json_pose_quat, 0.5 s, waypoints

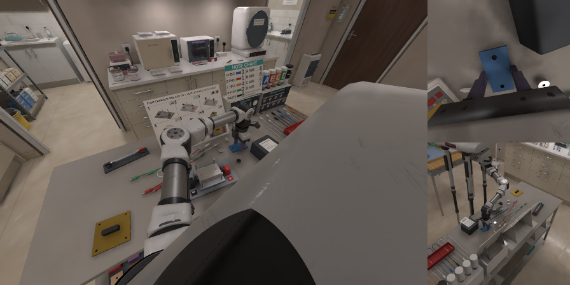R 551 -549 19, 0 1 -100, -94 34 0, 51. Base. Camera 230 -56 596, 53 -49 -69, -68 -73 0
{"arm": {"position": [0.551, -0.549, 0.019], "rotation": [0.002, -0.576, 0.817, 0.003], "gripper": 0.051}, "base": [0.000, 0.000, 0.000]}

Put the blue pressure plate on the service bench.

{"arm": {"position": [0.551, -0.550, 0.013], "gripper": 0.072}}
